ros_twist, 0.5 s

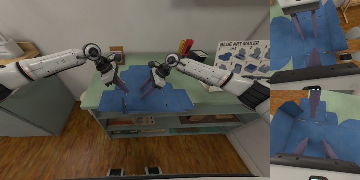R 530 -61 19, 0 51 -86, 100 0 0, 62. L 507 39 65, -1 -47 -89, -100 1 0, 0. Base. Head -2 47. Camera 149 -2 452, 68 -2 -73, -3 -100 0

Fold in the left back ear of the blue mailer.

right_twist: {linear: {x: -0.095, y: 0.005, z: 0.034}, angular: {x: 0.00, y: 0.00, z: 0.00}}
right_gripper: {position: 0.080}
left_twist: {linear: {x: 0.073, y: 0.092, z: 0.019}, angular: {x: -0.03, y: 0.00, z: 0.00}}
left_gripper: {position: 0.000}
cmd_vel: {linear: {x: 0.000, y: 0.000}, angular: {z: 0.000}}
head: {pan: 0.00, tilt: 0.00}
